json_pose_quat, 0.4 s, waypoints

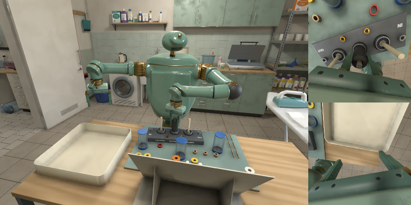R 424 -385 1092, 1 0 -100, 41 -91 1, 110. L 352 63 972, 1 1 -100, -42 -91 -1, 37. Base. Camera 1211 115 1479, -90 -19 -40, -21 98 0
{"right": {"position": [0.424, -0.385, 1.092], "rotation": [0.003, 0.978, 0.211, 0.005], "gripper": 0.110}, "left": {"position": [0.352, 0.063, 0.972], "rotation": [0.003, -0.977, 0.213, -0.002], "gripper": 0.037}, "base": [0.000, 0.000, 0.000]}

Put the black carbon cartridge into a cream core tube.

{"right": {"position": [0.425, -0.385, 1.092]}, "left": {"position": [0.352, 0.062, 0.968], "rotation": [0.002, -0.977, 0.214, -0.002], "gripper": 0.052}, "base": [0.000, 0.000, -0.001]}
